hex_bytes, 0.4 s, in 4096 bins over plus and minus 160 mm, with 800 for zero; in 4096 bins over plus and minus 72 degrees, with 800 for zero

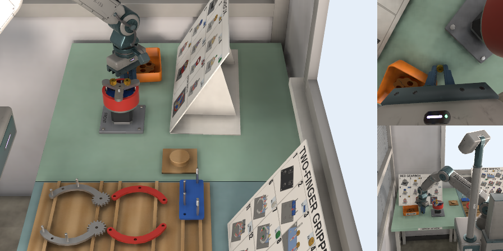R -177 1093 1488, 1 100 1, -71 1 -71, 17. Base. Camera 1104, 0 64 77, 100 0 0

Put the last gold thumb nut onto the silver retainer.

80680D68B7FB80A600E93800800800
